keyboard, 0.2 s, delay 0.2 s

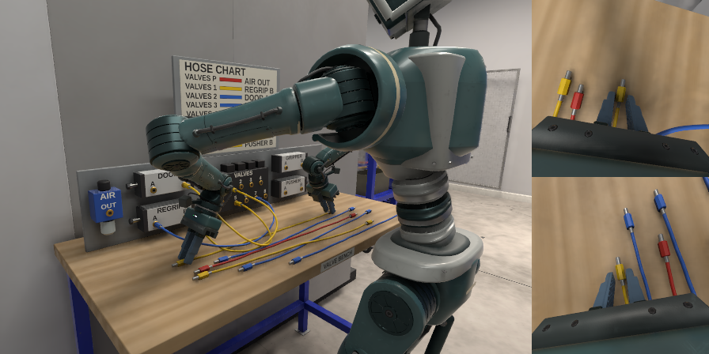R 246 379 1189, 37 87 33, 68 -1 -74, 21. L -203 379 776, -37 87 -33, -67 0 74, 21. Base. Camera 397, 0 21 98, 100 -1 0

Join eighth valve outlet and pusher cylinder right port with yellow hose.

R> f1
